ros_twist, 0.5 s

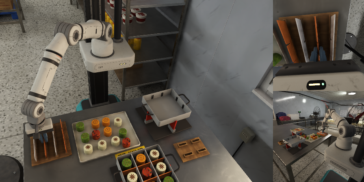R 599 -431 34, 1 0 -100, 3 -100 0, 7. Base. Camera 1299 -291 933, -67 32 -67, 36 93 8

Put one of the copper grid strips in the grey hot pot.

twist: {linear: {x: 0.000, y: 0.001, z: 0.025}, angular: {x: 0.00, y: 0.00, z: 0.02}}
gripper: {position: 0.000}
cmd_vel: {linear: {x: 0.000, y: 0.000}, angular: {z: 0.000}}
